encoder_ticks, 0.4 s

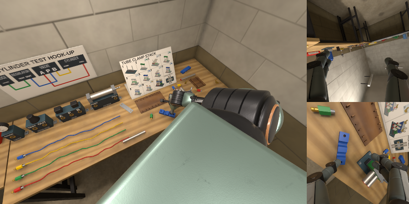R joints -32 51 110 16 -60 79, 351 -503 106, 33 -33 -88, 56 -69 47, 75, tips 0 -51 146, 12 40 147, -12 42 147. L joints -42 21 104 -73 -51 5, 302 501 134, 63 72 -29, -65 69 30, 126, tips 0 75 145, 12 -74 147, -12 -74 147. Torso joints 932. Base. Head -47 54. Camera 101 -55 824, 40 -43 -81, -73 -68 0
1680,2628,3300,2225,1360,2941,75,0,-51,146,12,40,147,-12,42,147,1570,2282,3233,1212,1467,2107,126,0,75,145,12,-74,147,-12,-74,147,932,0,0,2048,1511,2663

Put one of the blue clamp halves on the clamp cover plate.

1602,2502,3387,2045,1370,3156,52,0,-36,146,12,32,147,-12,31,147,1570,2281,3233,1211,1468,2107,126,0,75,145,12,-74,147,-12,-74,147,932,0,0,2048,1511,2663
